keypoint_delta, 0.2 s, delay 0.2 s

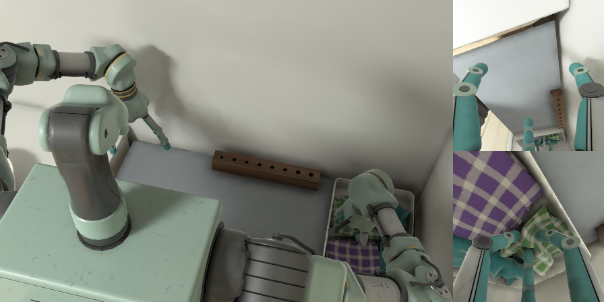R 337 1174 750, 9 97 23, -8 -22 97, 32, tips 0 -25 146, 20 12 146, -20 12 146. L -217 1045 942, 13 99 -3, 2 2 100, 142, tips 0 81 147, 70 -40 146, -70 -40 147. Camera 1205, 0 76 65, 100 0 0

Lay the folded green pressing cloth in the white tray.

R499495504502500489501501498t500499500i503502501m499501501 L500500500500500500500500500i500500500m500500500
